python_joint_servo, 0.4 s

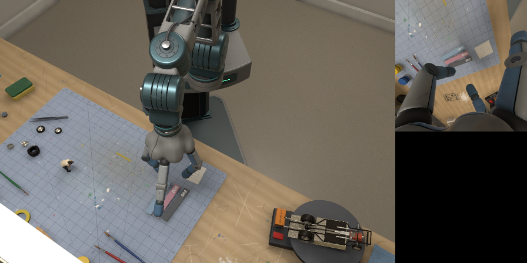R joints -3 32 5 107 -6 63 -89, 550 -151 955, 11 -1 -99, 42 91 4, 41, tips 0 -30 158, 124 0 138, 0 30 158, -124 0 138. Torso joints 517. Camera 1000 -190 1758, -56 13 -82, 22 97 0
arm.servo_j([-0.054, 0.566, 0.080, 1.868, -0.103, 1.094, -1.551])
arm.gripper.move(0.041)
arm.move_thumb(0.000, -0.030, 0.158)
arm.move_index(0.124, 0.000, 0.138)
arm.move_middle(0.000, 0.030, 0.158)
arm.move_ring(-0.124, 0.000, 0.138)
torso.move(0.517)

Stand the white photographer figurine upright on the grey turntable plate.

arm.servo_j([0.066, 0.740, 0.100, 1.899, -0.295, 1.060, -1.034])
arm.gripper.move(0.036)
arm.move_thumb(0.000, -0.028, 0.158)
arm.move_index(0.125, 0.000, 0.138)
arm.move_middle(0.000, 0.028, 0.158)
arm.move_ring(-0.124, 0.000, 0.137)
